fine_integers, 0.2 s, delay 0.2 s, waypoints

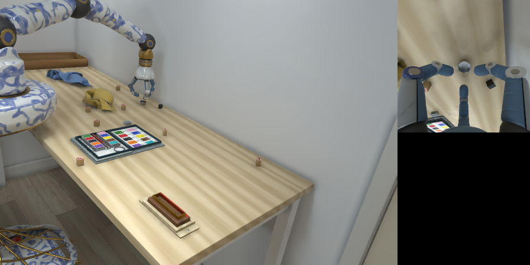R 653 100 37, -1 -1 -100, 65 -76 0, 42, tips 0 -29 132, 26 14 133, -25 14 132. Base. Camera -162 -1103 517, 65 65 -40, 74 -66 12
65301,9996,3700,29422,10869,-272,4195,0,-2891,13228,2556,1445,13282,-2473,1449,13240,0,0,0

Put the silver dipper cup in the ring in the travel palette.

65469,9994,3170,29445,10868,-114,4237,0,-2912,13273,2568,1443,13274,-2479,1460,13232,0,-3,0
